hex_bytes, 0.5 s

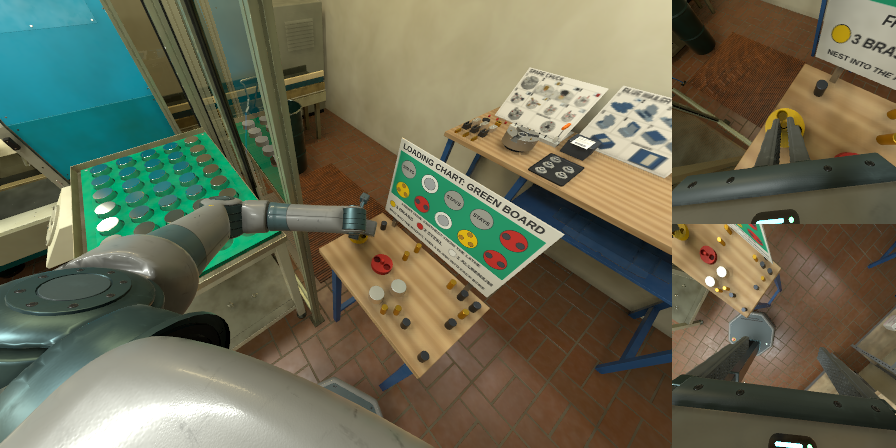R 443 279 22, 0 100 0, 91 0 -42, 128. L 87 706 560, 15 84 53, 96 -1 -27, 13. Base. Head 25 50. Camera 763, 0 77 64, 100 0 0

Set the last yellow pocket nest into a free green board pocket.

8008008008008008000008B9802641800800800FFF800800800800800
